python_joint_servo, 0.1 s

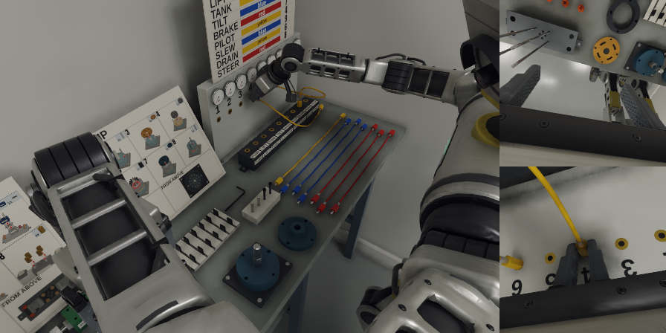R joints 65 38 -58 70 47 -64 31, 674 -299 164, 63 -4 -78, 6 100 0, 15. L joints -16 118 21 100 117 -89 19, 387 406 317, 0 0 -100, 0 -100 0, 110. Torso joints 435. Base. Camera 116 502 735, 44 -60 -67, -82 -57 -4
right.servo_j([1.134, 0.671, -1.005, 1.226, 0.820, -1.111, 0.542])
right.gripper.move(0.015)
left.servo_j([-0.279, 2.059, 0.374, 1.745, 2.041, -1.545, 0.329])
left.gripper.move(0.110)
torso.move(0.435)
base.move(0.000, 0.000, 0.000)

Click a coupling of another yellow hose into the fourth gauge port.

right.servo_j([1.132, 0.675, -1.005, 1.240, 0.818, -1.117, 0.551])
right.gripper.move(0.026)
left.servo_j([-0.277, 2.057, 0.373, 1.746, 2.040, -1.546, 0.329])
